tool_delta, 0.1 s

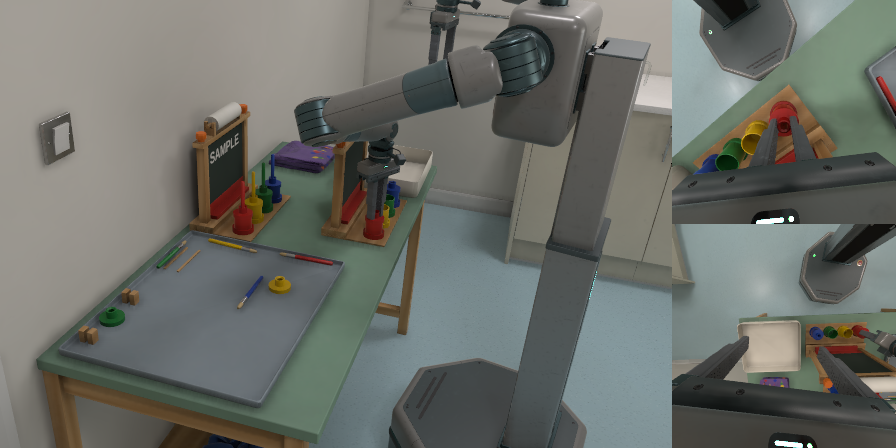R 351 481 2059, 0 100 0, -46 0 -89, 128. L 159 832 1705, 0 100 0, -73 0 -69, 23. Base. Camera 1671, 3 46 89, 100 -6 0

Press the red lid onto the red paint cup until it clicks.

R500500500500500500500 L500500502500500500477 B500500500
